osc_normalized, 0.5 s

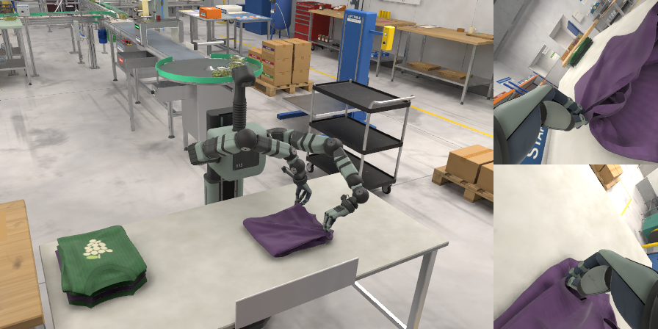R 354 164 876, -1 -34 -94, 5 94 -34, 0, tips 12 36 104, 18 43 106, 2 42 105, -10 38 102. L 582 150 872, -2 -34 -94, 6 94 -34, 0, tips 13 -30 106, 18 -42 106, 3 -43 107, -10 -38 102. Base. Camera 1806 -936 1925, -79 44 -43, 48 88 2

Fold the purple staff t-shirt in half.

[-0.004, 0.025, -0.027, -0.014, 0.000, 0.000, 1.00, 0.000, 0.000, 0.000, 0.000, 0.000, 0.000, 0.000, 0.000, 0.000, 0.000, 0.000, 0.000, -0.010, 0.019, -0.020, -0.010, 0.001, 0.000, 1.00, 0.000, 0.000, 0.000, 0.000, 0.000, 0.000, 0.000, 0.000, 0.000, 0.000, 0.000, 0.000, 0.000, 0.000, 0.000]
